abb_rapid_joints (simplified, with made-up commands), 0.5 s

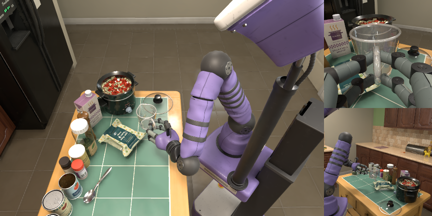R joints -50 25 46 127 104 -104 62, 298 301 190, 93 -27 -23, -28 -96 -1, 0, tips 18 -9 145, 18 7 146, -18 8 146, -18 -10 145. Torso joints 467. Camera -149 713 932, 48 -49 -72, -72 -70 0
MoveAbsJ [-50.4,24.6,46.2,127.2,104.4,-103.9,62.4], v10, fine, tool0;
g_MoveTo 0.0;
Set_thumb [18.3,-9.0,144.7];
Set_index [18.4,6.6,145.7];
Set_middle [-18.4,8.4,146.0];
Set_ring [-18.4,-10.0,145.5];
Set_torso [466.9];

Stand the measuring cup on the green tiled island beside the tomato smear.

MoveAbsJ [-81.3,35.1,25.0,125.1,114.4,-103.3,76.4], v300, fine, tool0;
Set_thumb [19.4,16.1,128.7];
Set_index [16.4,-31.4,118.7];
Set_middle [-20.4,-31.6,117.0];
Set_ring [-20.4,31.0,116.5];
